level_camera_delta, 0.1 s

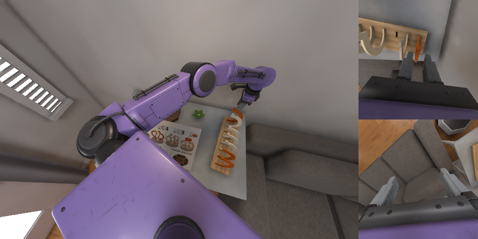R 564 242 -263, 0 100 0, -77 0 64, 94. L 347 556 409, -1 100 0, 39 0 92, 25. Base. Head 40 60. Camera 762, 0 87 50, 100 0 0

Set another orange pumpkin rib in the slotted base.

R500500500 L500517500500500500500 B500500500
